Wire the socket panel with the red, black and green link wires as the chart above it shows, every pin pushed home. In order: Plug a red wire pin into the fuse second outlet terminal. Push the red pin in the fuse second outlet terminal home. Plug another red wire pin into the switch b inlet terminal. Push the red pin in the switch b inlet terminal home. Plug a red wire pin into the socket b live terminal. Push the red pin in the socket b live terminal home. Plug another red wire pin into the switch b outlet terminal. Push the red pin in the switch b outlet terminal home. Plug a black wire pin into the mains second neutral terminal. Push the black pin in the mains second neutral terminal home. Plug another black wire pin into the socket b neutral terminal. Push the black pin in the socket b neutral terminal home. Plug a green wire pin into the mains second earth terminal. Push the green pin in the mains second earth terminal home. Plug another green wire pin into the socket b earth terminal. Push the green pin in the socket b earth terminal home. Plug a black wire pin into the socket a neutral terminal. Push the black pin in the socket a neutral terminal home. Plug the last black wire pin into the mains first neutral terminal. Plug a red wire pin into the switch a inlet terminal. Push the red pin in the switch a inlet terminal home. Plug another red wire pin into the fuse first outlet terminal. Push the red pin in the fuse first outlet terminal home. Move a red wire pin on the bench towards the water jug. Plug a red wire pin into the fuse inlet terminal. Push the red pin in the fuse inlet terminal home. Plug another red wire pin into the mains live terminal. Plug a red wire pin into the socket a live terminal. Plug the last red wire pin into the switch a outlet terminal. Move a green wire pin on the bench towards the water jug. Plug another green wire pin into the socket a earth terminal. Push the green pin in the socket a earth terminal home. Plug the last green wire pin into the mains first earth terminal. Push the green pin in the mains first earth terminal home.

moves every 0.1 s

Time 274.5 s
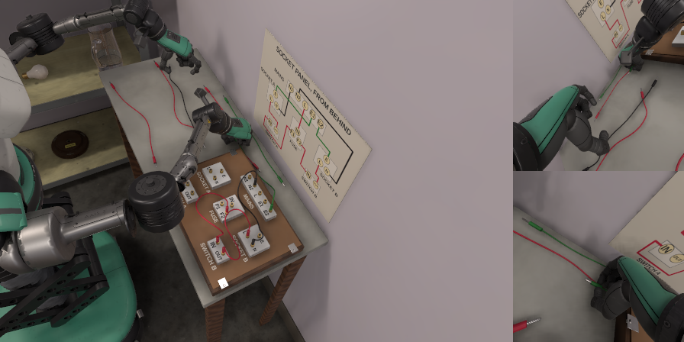C554 R503727436498600506589499545000t518537606i518558607m506544574r490540566l478540560e464660340 L458690471500600500400500493037t515489612i515418614m507457574r490460566l479461560e357675482

Rt500496500i501496500
Ri501495500
Rt500500499i500499499l501500499
Rt500505498i500498498m500500498r500500498l501500498 L500499500
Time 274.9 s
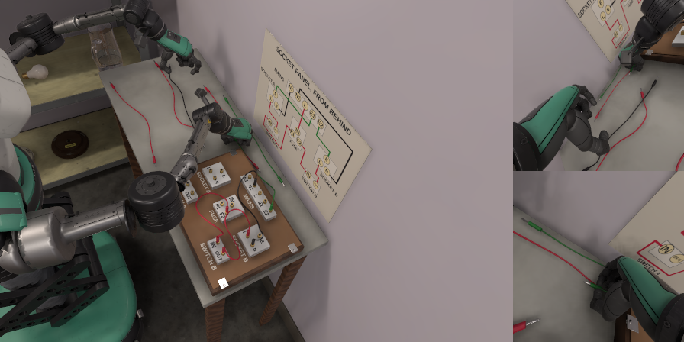C554 R503727436498600506589499545000t518534606i519555607m506544574r490540566l479540560e464660340 L458690471500600500400500493037t515489612i515418614m507457574r490460566l479461560e357675482

Rt500508497i500496497m500500497r500500497l501500497
Rm500500497r500500497
Rm500500497r500500497l500500497
Rt501504499m500500497r500500497
